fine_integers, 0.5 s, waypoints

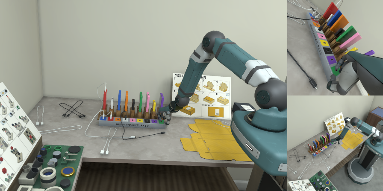R 326 -518 43, -4 -9 -100, 53 -85 5, 11, tips 18 28 106, 17 66 108, 7 44 75. Base. Camera 570 745 707, -8 -93 -37, -99 5 10
32604,-51787,4311,29484,8386,-964,1140,1793,2832,10593,1746,6568,10768,660,4376,7454,0,0,0

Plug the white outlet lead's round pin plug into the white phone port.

32917,-47167,518,29162,9333,-1225,1154,1784,2813,10600,1742,6584,10775,659,4378,7467,7,0,0
